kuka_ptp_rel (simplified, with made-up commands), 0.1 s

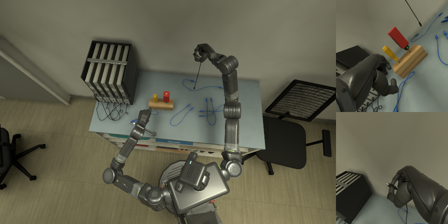R joints 112 25 -30 58 50 -85 52, 676 -229 533, 43 59 -69, 89 -40 22, 0, tips 18 36 106, 19 55 108, 7 45 63, -10 42 56, -22 42 51. L joints 66 45 -53 111 49 -53 21, 581 108 132, 38 -19 -91, -71 57 -42, 18, tips 17 -24 107, 17 -70 108, 7 -44 74, -10 -40 66, -22 -40 59. Torso joints 195. Base. Camera 120 141 1354, 33 -13 -93, -35 -94 1

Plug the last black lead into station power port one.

R: PTP_REL {A1 -0.41, A2 0.61, A3 -0.03, A4 3.69, A5 0.32, A6 -1.83, A7 2.42}
L: PTP_REL {A1 0.09, A2 0.02, A3 0.04, A4 0.05, A5 0.06, A6 -0.08, A7 0.01}
L: GRIP(18.1)
